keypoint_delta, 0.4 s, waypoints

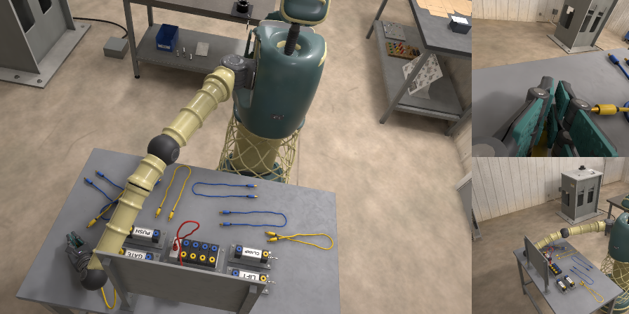R -469 1267 529, -58 40 71, 77 0 64, 6. Base. Camera 1299, 9 79 61, 99 -11 0

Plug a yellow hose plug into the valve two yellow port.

R487469516502554461537553490 B500500501
